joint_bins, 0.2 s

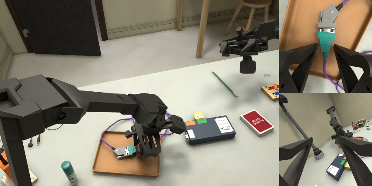R joints 22 34 88 91 109 83, 373 -135 222, -61 77 18, 68 63 -39, 56. L joints 62 14 116 -13 63 -22, 248 206 19, 8 26 -96, 100 -2 8, 36. Camera -162 262 650, 71 -13 -69, -22 -97 -5

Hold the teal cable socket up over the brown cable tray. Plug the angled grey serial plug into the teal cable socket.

128 128 128 128 128 128 218 128 128 128 128 130 128 187
